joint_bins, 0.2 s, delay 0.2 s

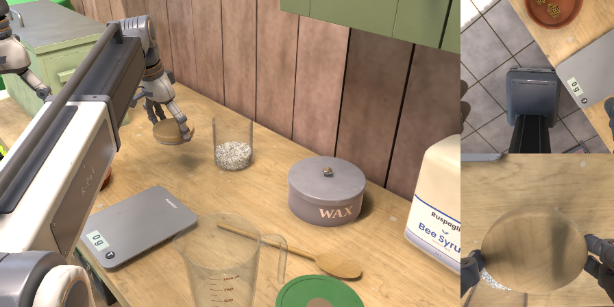R joints 5 95 208 -10 -85 -45, 711 -267 127, 15 -18 -97, 76 64 0, 91, tips 0 -58 146, 12 50 147, -12 51 147. L joints -21 111 124 0 -111 111, 523 -14 264, 0 0 -100, 0 -100 0, 126, tips 0 75 145, 12 -74 147, -12 -74 147. Torso joints 681. Camera -200 -389 619, 85 -2 -53, -3 -100 -3

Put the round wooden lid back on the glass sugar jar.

141 130 141 130 128 115 154 128 128 128 128 128 128 128 128 128 128 128 128 128 128 128 255 128 128 128 128 128 128 128 128 128 128
